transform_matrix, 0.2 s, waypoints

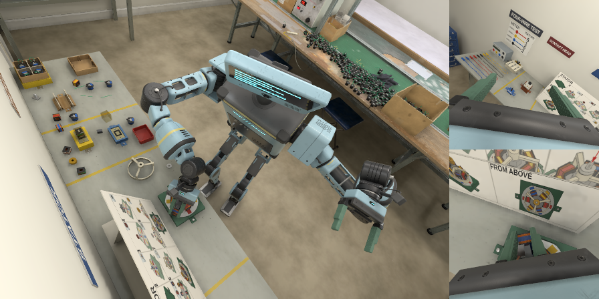R 599 3 47, 52 16 -84, 29 -96 0, 25. L 426 478 388, 93 17 -32, 25 -94 22, 110. Base. Camera 878 191 968, -57 -20 -79, -59 77 23
right matrix: 0.800 0.291 0.524 0.599 0.245 -0.957 0.156 0.003 0.547 0.004 -0.837 0.047; gripper: 0.025
left matrix: 0.268 0.247 0.931 0.426 0.282 -0.944 0.169 0.478 0.921 0.218 -0.323 0.388; gripper: 0.110
base: 0.000 0.000 0.000

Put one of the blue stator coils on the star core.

right matrix: 0.800 0.290 0.525 0.590 0.245 -0.957 0.155 0.000 0.547 0.004 -0.837 0.047; gripper: 0.000
